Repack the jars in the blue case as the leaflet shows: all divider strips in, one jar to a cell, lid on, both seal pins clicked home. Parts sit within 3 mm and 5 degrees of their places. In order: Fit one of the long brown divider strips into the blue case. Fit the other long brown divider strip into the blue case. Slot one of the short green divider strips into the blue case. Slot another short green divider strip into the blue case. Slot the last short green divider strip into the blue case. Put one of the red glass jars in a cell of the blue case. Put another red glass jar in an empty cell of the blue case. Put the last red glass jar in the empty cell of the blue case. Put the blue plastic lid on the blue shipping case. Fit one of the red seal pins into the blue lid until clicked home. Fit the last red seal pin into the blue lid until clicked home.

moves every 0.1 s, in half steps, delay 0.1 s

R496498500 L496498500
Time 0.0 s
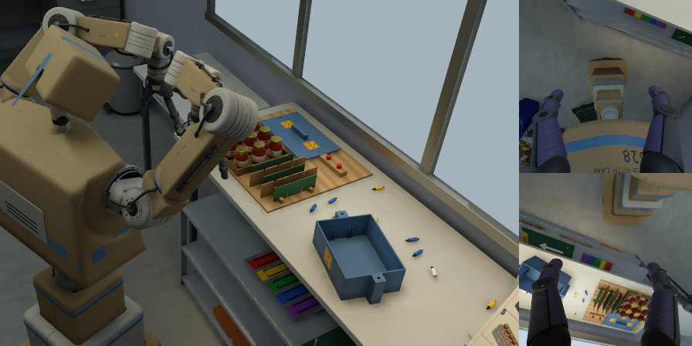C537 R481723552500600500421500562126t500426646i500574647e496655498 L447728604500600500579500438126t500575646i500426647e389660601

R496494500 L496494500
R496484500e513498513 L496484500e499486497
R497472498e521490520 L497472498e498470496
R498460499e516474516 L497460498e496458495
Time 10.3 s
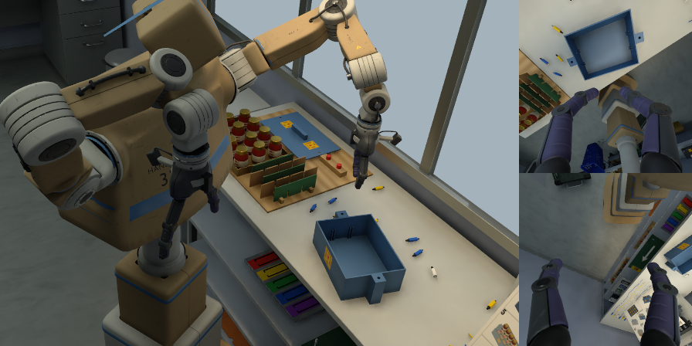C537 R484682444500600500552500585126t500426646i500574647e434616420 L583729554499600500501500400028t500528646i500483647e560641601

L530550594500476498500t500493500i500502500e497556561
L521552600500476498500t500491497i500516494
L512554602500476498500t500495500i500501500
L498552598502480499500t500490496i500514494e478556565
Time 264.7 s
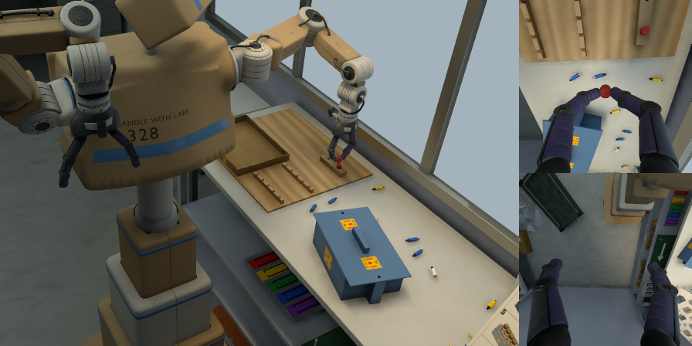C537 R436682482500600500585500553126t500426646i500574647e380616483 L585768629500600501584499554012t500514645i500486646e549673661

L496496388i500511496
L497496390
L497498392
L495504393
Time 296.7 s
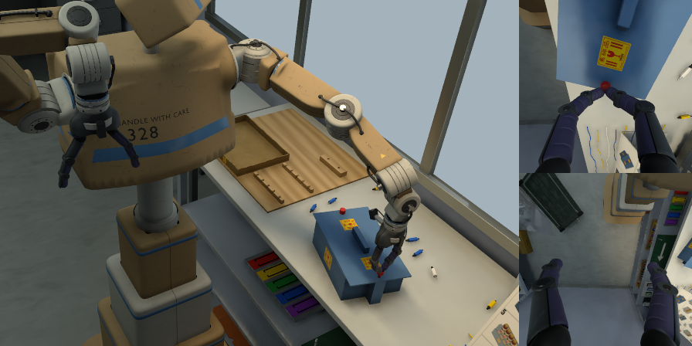C537 R435682482500600500585500553126t500426646i500574647e380615482 L602777520500600501584500554001t500508646i500491647e566686556

Lt500472481i500540471
Lt500471481i500541470
Lt500470480i500541469
Lt500474483i500538473
Lt500489492i500520487
Lt500507499i500497498
Lt500513500i500488500
Lt500514501i500484502
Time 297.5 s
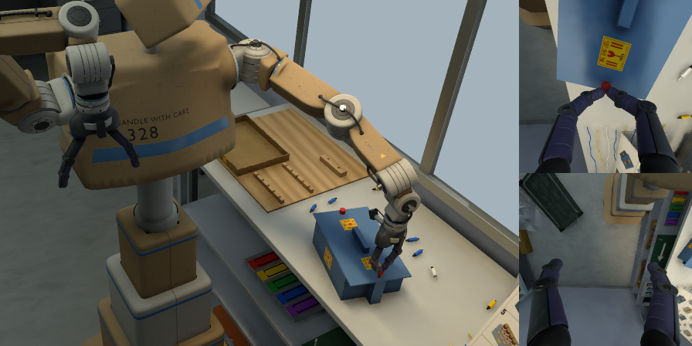C537 R435682482500600500585500553126t500426646i500574647e380615482 L602777520500600501584500554003t500511645i500492644e566686556

Lt500510501i500487502
Lt500503500i500495501
hold
L495502503
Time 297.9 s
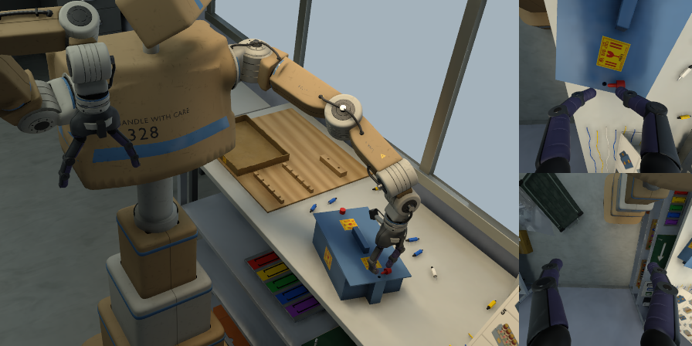C537 R435682482500600500585500553126t500426646i500574647e380615482 L603777521500600501584500554029t500523646i500478647e566686556

L493512506
L493514506t500495500i500505500
L495506505
Li500505500
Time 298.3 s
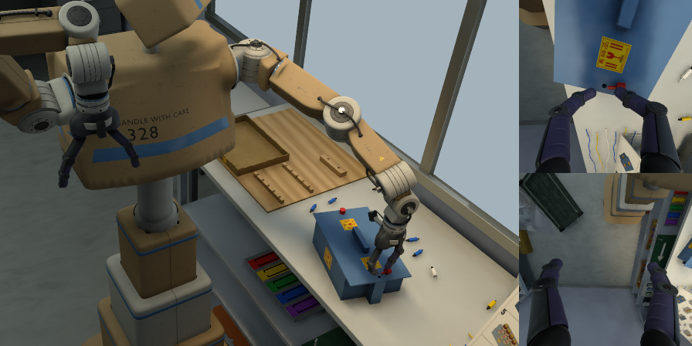C537 R435682482500600500585500553126t500426646i500574647e380615482 L603778521500600501584499554024t500520645i500480647e565687555

Lt500497501i500505500
Lt500498501i500505500
Lt500499502i500505500
Lt500498502i500505500
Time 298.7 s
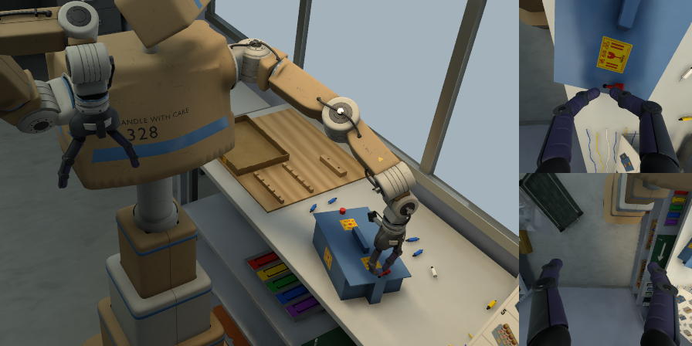C537 R435682481500600500585500553126t500426646i500574647e380615482 L602779521500600501584499554012t500513645i500485647e565687555

Lt500497501i500505500
Lt500495500i500506500
Lt500494500i500506500
L495496503t500495500i500506500
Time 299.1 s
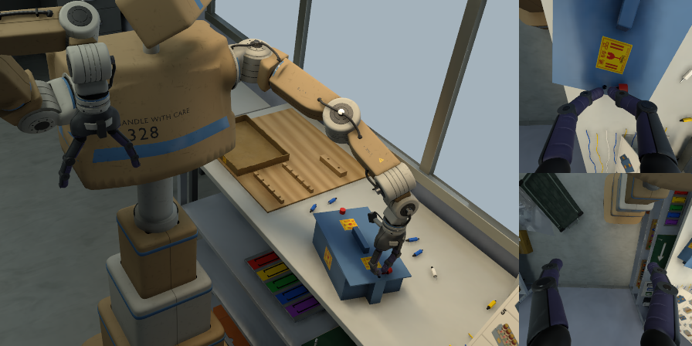C537 R436682482500600500585500553126t500426646i500574647e380615482 L602780521500600501584500554002t500510646i500491647e565688555

Lt500497499i500505498
Lt500490495i500515493
Lt500495498i500507497
hold
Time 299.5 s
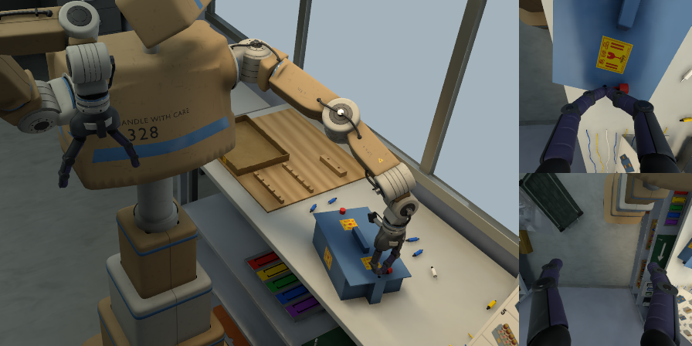C537 R435682482500600500585500553126t500426646i500574647e380615482 L602780521500600501584500554000t500507646i500495647e565688555

hold
Lt500496498
hold
L493496508i500506497
Lt500497498
hold
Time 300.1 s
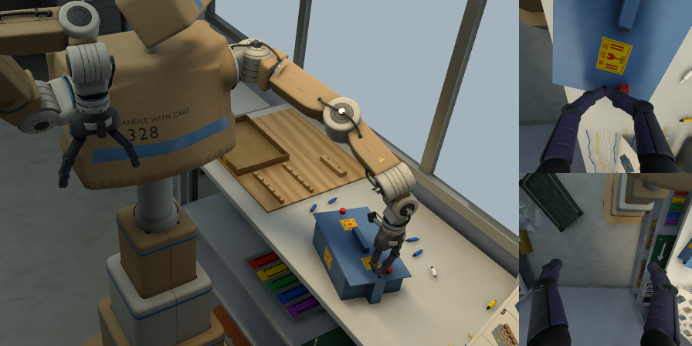C537 R435682482500600500585500553126t500426646i500574647e380615482 L602780521500600501584499554000t500507646i500494647e565688556

Li500505498
hold
L495492505
L492476512498502500500t500501499i500500499
L492456520496508501500t500510500i500489500
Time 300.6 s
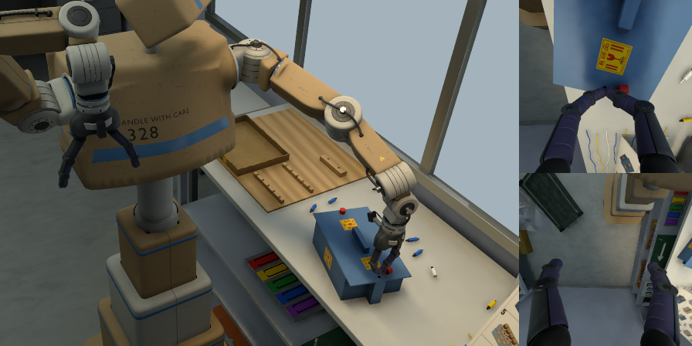C537 R435682481500600500585500553126t500426646i500574647e380615482 L602778522500600501585500553000t500508646i500494647e568686559

L492458520494518501500t500517500i500482500
L494478518492530502500i500483500
L493492516489536505500
L493494516489538505500i500495500
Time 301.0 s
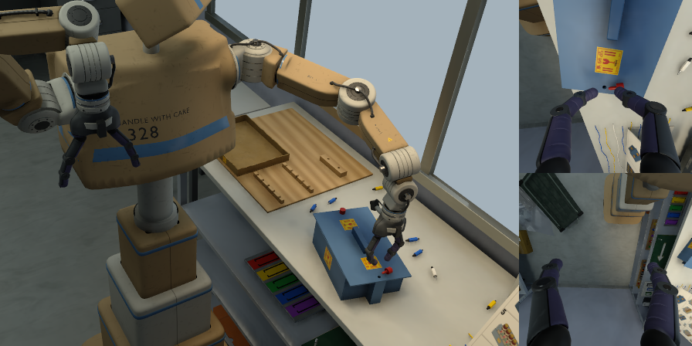C537 R435682482500600500585500553126t500426646i500574647e380615482 L601773525499600496592502539027t500523646i500479647e574681568

L494496518488536503500
L494496520488538503500
L494496520489538505500
L494494520489538505500t500499500i500501500
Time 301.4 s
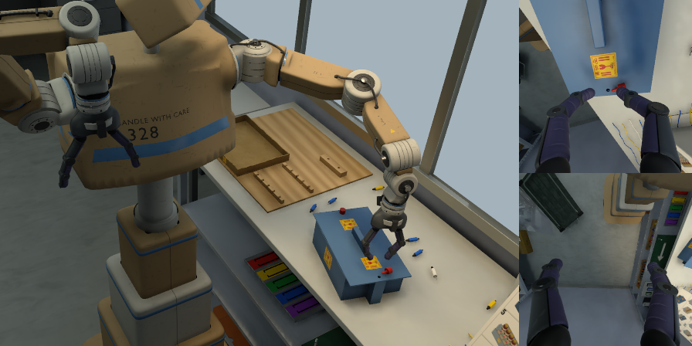C537 R436682482500600500585500553126t500426646i500574647e380615482 L601773528495599489599507513032t500524646i500476647e578679577

L494494520488538503500
L494496520488536503500
L494496520488536503500
L494496520489536505500
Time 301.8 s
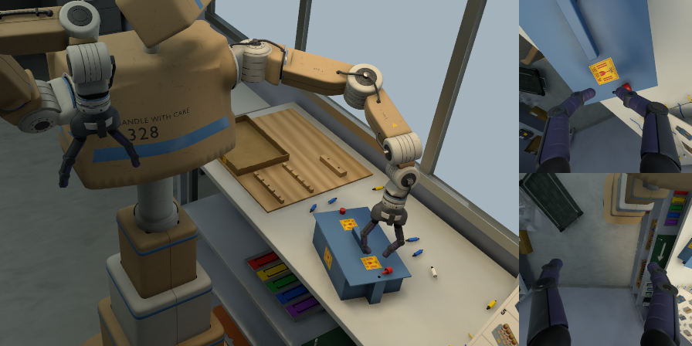C537 R436682482500600500585500553126t500426646i500574647e380615482 L600773531488598483599509485030t500524646i500477646e580678584

L494496520489536505500
L494498520488538503500
L494496520488538503500
L494496520488536503500
